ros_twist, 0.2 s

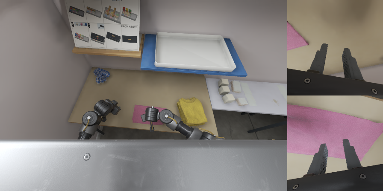R 386 -34 836, 27 5 -96, -34 94 -5, 30. L 454 199 878, 46 -12 -88, 58 79 20, 30. Base. Head 0 60. Camera 117 0 1620, 50 0 -87, 0 -100 0

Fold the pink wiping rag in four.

right_twist: {linear: {x: 0.041, y: 0.111, z: -0.026}, angular: {x: 0.25, y: -0.17, z: -0.47}}
right_gripper: {position: 0.030}
left_twist: {linear: {x: 0.097, y: 0.084, z: 0.035}, angular: {x: -0.19, y: -0.18, z: 0.60}}
left_gripper: {position: 0.030}
cmd_vel: {linear: {x: 0.000, y: 0.000}, angular: {z: 0.00}}
head: {pan: 0.00, tilt: 0.00}
